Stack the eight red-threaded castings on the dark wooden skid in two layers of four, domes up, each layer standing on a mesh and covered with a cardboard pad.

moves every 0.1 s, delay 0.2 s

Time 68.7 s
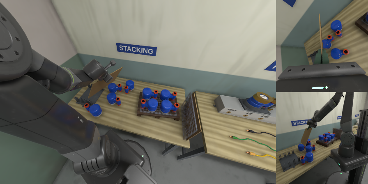C549 R447610382494573568569552450003e451507274 E447549

R554507487509512506500
R554507486510513506500
R551507486511515505500
R548509487510516504500
R544509488510516504500
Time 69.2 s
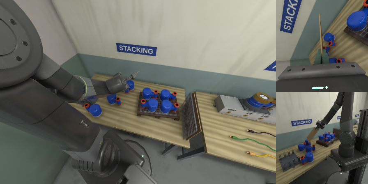C549 R476614375500559580550569448003e454507276 E447549

R541509488509516503500
R538509487509517502500
R536509488509517502500
R534509488508517502500
R533509488508517501500
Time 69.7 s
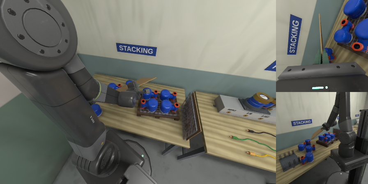C549 R501618368523544587529582451003e460509288 E447549

R532509488509517501500
R532509488509517501500
R532509487508517501500
R532510486508517501500
R531511485509517501500
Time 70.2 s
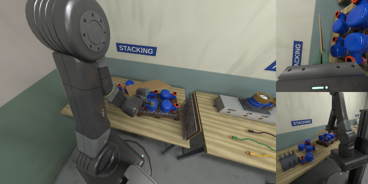C549 R520623361549531581512590458003e469515305 E447549

R529512486509517501500
R525514488507515500500
R519515490505511500500
R512514493504507500500
R506511495502504500500
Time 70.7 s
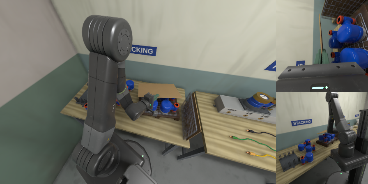C549 R535629354570521568500595470003e480526321 E447549

R502506498501502500500
R500502499
R499501500
hold
hold
